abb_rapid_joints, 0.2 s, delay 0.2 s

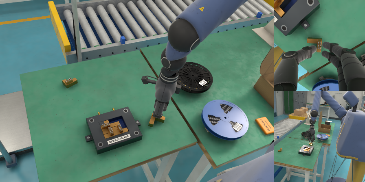R joints 132 23 -135 140 -47 8 -119, 497 -116 62, 0 -1 -100, 69 -72 1, 16, tips 0 -20 176, 15 18 178, -15 18 178. Torso joints 566. Camera 84 294 805, 54 -38 -75, -48 -87 10
MoveAbsJ [132.5,23.1,-134.6,139.9,-46.6,8.5,-119.2], vmax, fine, tool0;
g_MoveTo 16.3;
Set_thumb [0.0,-20.4,176.4];
Set_index [15.2,18.4,178.1];
Set_middle [-15.2,18.3,177.7];
Set_torso [565.7];

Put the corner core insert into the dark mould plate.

MoveAbsJ [127.0,24.7,-130.8,139.0,-51.5,6.0,-118.4], vmax, fine, tool0;
g_MoveTo 16.0;
Set_thumb [0.0,-20.2,176.3];
Set_index [15.2,18.8,178.0];
Set_middle [-15.2,18.3,177.6];
